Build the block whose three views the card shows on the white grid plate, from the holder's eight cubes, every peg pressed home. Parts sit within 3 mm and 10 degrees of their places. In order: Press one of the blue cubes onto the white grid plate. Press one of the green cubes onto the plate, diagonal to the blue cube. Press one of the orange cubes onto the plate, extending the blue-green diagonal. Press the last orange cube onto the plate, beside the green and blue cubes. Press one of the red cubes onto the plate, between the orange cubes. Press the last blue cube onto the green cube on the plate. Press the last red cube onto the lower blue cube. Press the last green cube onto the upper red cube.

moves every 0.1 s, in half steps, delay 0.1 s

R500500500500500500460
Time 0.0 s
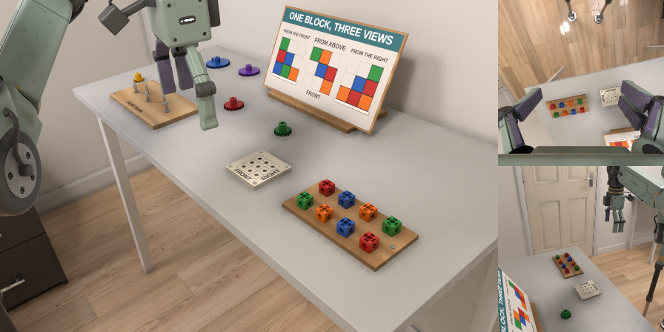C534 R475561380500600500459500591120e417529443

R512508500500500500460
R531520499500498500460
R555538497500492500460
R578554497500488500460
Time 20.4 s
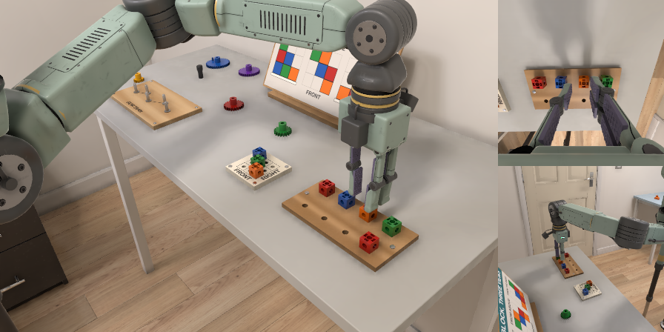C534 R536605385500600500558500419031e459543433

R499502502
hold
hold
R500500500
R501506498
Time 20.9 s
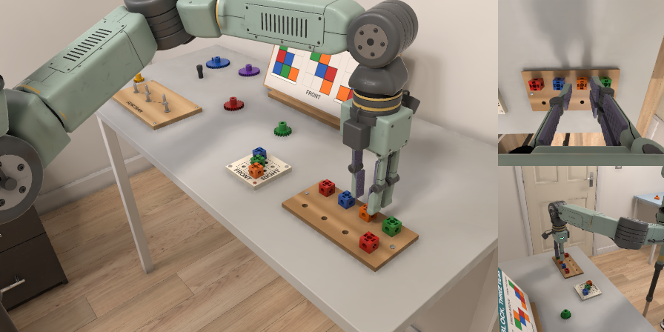C534 R536605385500600500558500419031e459543433

R503516499
R504520500
R503514499
R500508500
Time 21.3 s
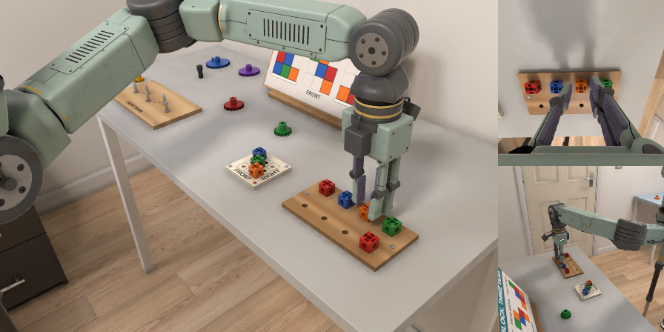C534 R537608385500600500558500419031e460545433

R500504500
hold
R500500500500500500469
hold
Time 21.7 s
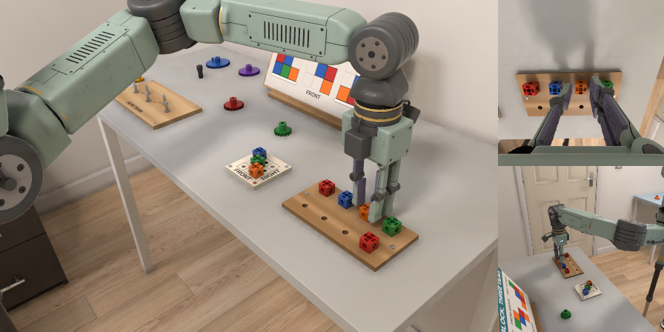C534 R537609385500600500558500419031e460545433

hold
hold
hold
hold
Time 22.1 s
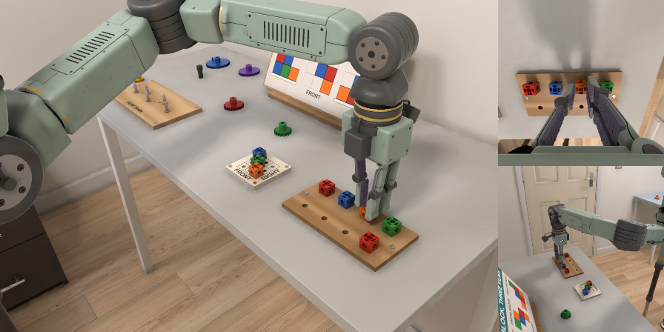C534 R537609385500600500558500419020e460545433

hold
hold
hold
hold
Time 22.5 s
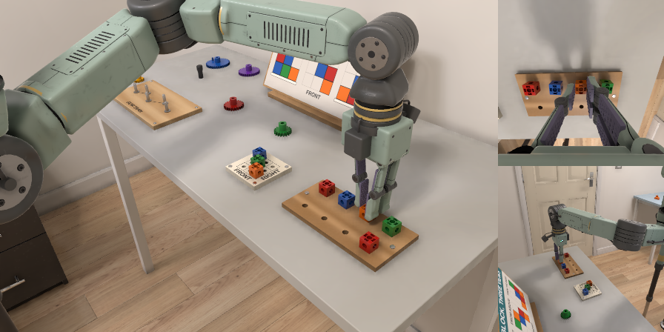C534 R537609385500600500558500419019e460545433

R500490500
R499476502500504500500
R489462515500520500500
R478456526500540500500
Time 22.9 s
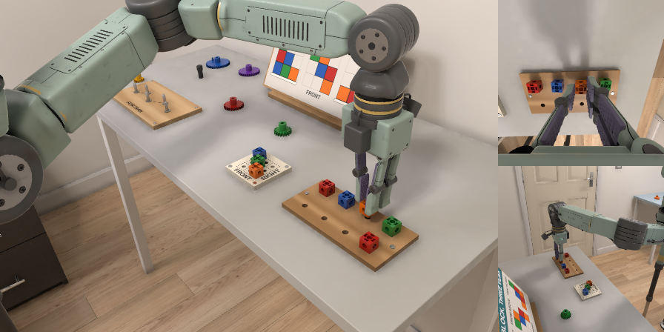C534 R537606386500600500555500417019e460544433

R469466533500564500500
R465482540501584503500
R463492543501594503500
R464496542500594500500
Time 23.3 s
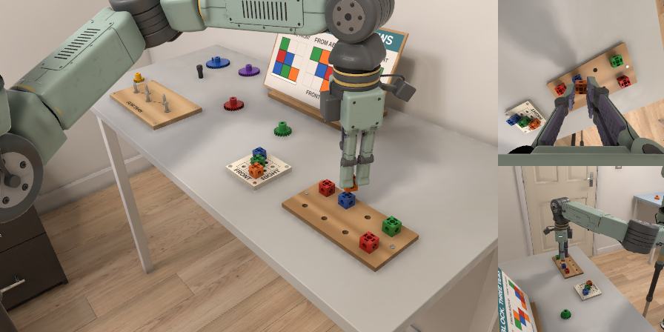C534 R530599394500600500506500400019e452543438

R465498540500594500500
R463500543502594501500
R464502542500594500500e461530524
R464500542499594502500e462532522
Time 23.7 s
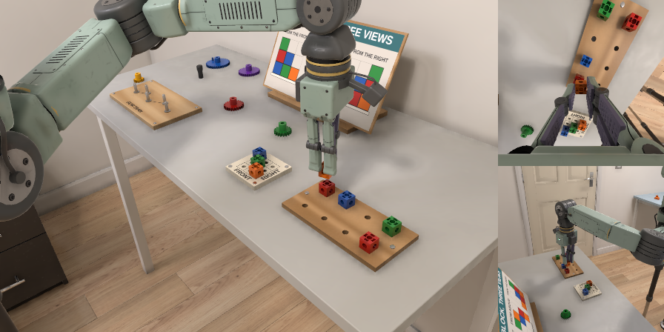C534 R522599403501600500439501421019e443548444

R464500542501596503500
R463500541502594501500e453496514
R463500541500594500500e448494514
R463500543500596500500e453510514
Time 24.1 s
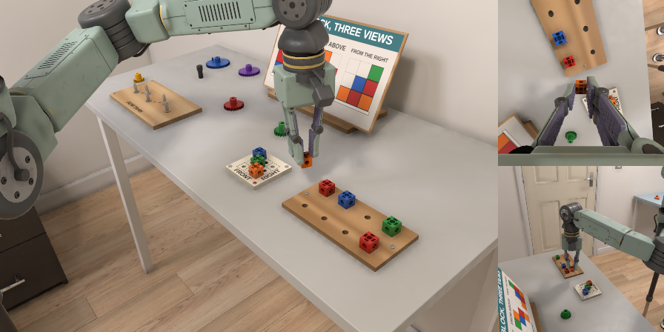C534 R514599412500600500402500480019e433552448

R463502543500596500500e451494509
R464500542502592501500e452490507
R462498542500594500500e454508508
R464502542499588502500e453498505
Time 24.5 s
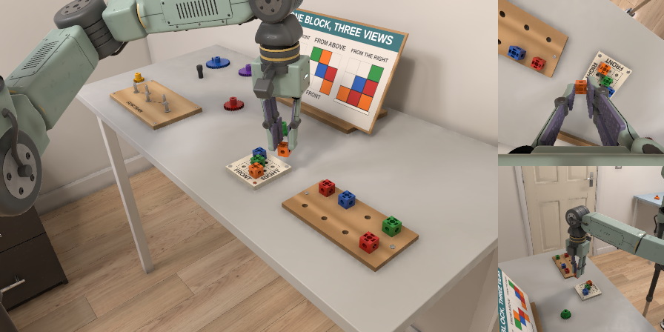C534 R505599422501600500414500550019e422552451

R465510540501560503500e455488502
R471516534502530501500e461500503
R484518521
R494512506500502500500
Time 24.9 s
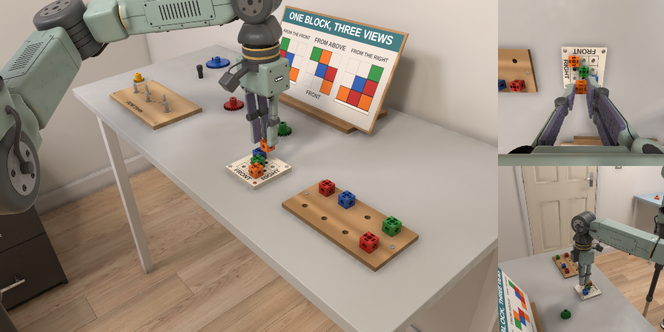C534 R498601430500600500439500579019e412552452

R498506499
R500502500
hold
hold
R498510499
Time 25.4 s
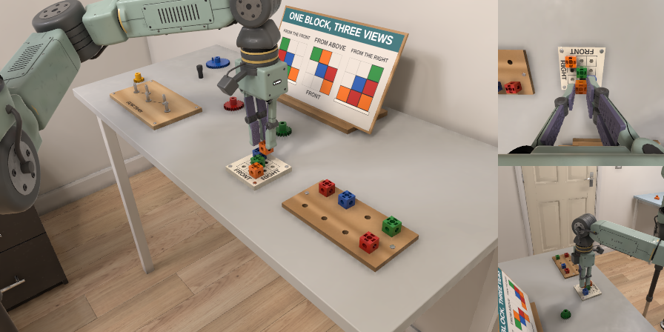C534 R498603430500600500439500579019e411553452

R498518499
R500518500
R500516500
R497512501
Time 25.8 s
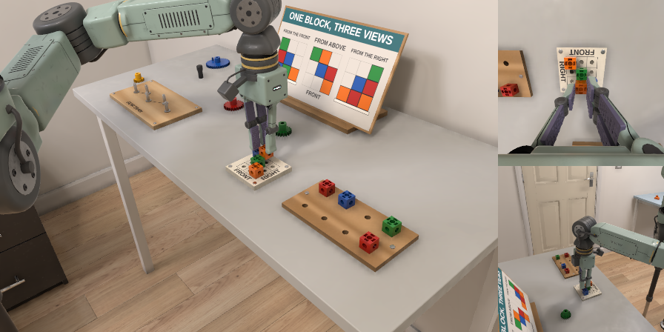C534 R498606430500600500439500579019e411555452

R497508501
R500506500
R500504500
hold
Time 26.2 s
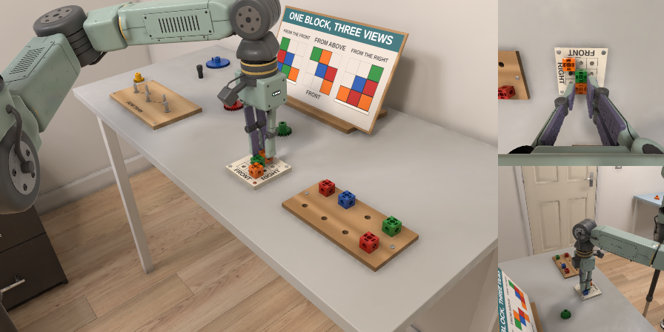C534 R498608430500600500439500579019e411556452

hold
hold
R500500500500500500510
R500500500500500500507
hold
